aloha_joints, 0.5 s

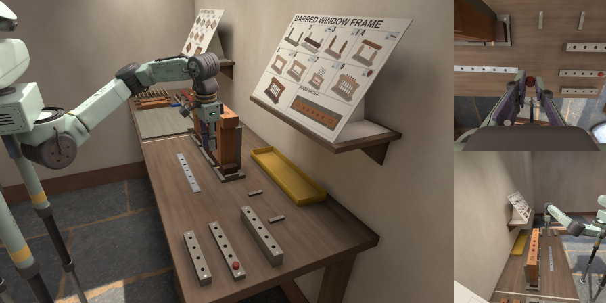R joints -39 111 74 99 -111 -101 -66, 692 -120 224, 5 1 -100, 1 -100 -1, 17. Torso joints 607. Base. Camera 444 -871 622, 33 81 -48, 93 -38 0
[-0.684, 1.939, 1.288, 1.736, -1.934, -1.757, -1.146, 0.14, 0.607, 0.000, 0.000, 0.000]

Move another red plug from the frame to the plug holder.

[-0.405, 1.910, 1.434, 1.708, -1.896, -1.644, -1.349, 0.09, 0.606, 0.000, 0.000, 0.000]
